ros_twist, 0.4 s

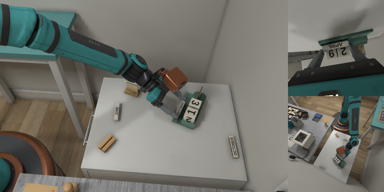R 850 -2 740, 64 -55 -54, 65 76 0, 81. Camera 587 -503 1475, 16 61 -77, 97 -25 0

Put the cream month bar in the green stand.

twist: {linear: {x: -0.001, y: 0.001, z: -0.015}, angular: {x: 0.00, y: 0.00, z: 0.00}}
gripper: {position: 0.071}
